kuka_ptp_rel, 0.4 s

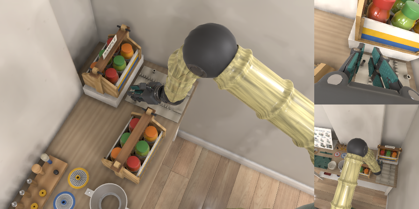R joints 116 -1 -13 109 -17 45 19, 816 -336 878, 76 0 -65, -1 -100 0, 22. Torso joints 742. Camera 497 171 2003, 17 -40 -90, -89 -46 4

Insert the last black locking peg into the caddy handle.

PTP_REL {A1 -1.48, A2 0.07, A3 0.12, A4 -0.87, A5 0.52, A6 0.56, A7 -0.30}
